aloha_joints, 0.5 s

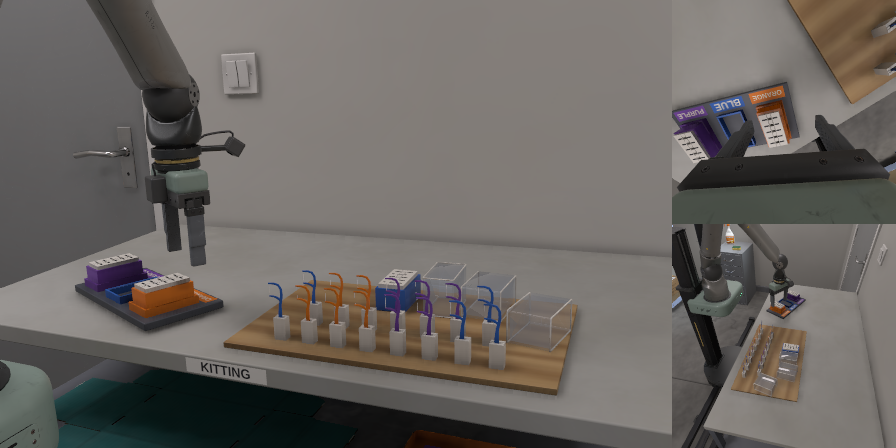R joints 34 18 34 124 -15 41 42, 437 -32 101, 0 1 -100, -55 -84 0, 88. Torso joints 521. Base. Camera -343 -639 359, 88 41 -23, 41 -91 -5
[0.599, 0.320, 0.585, 2.172, -0.255, 0.719, 0.736, 0.80, 0.521, 0.000, 0.000, 0.000]

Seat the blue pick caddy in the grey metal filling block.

[0.674, 0.452, 0.420, 1.923, -0.241, 0.818, 0.910, 0.80, 0.521, 0.000, 0.000, 0.000]
